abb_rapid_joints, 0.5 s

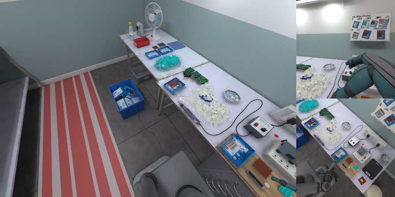R joints 28 -16 -16 140 75 65 -66, 373 -35 306, 24 74 -63, 97 -13 21, 81, tips 13 -10 103, 18 89 104, 3 90 105. Torso joints 501. Base. Head 60 56. Camera -25 220 722, 28 49 -83, 86 -50 0
MoveAbsJ [27.5,-15.8,-16.3,140.3,74.6,64.9,-65.8], vmax, fine, tool0;
g_MoveTo 80.6;
Set_thumb [12.6,-10.3,103.3];
Set_index [17.8,89.0,104.3];
Set_middle [3.4,89.6,105.3];
Set_torso [501.1];
Set_base [0.0,0.0,0.0];
Set_head [59.8,55.7];

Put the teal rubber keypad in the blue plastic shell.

MoveAbsJ [27.5,-15.5,-16.4,140.4,74.7,64.9,-66.3], vmax, fine, tool0;
Set_torso [479.2];
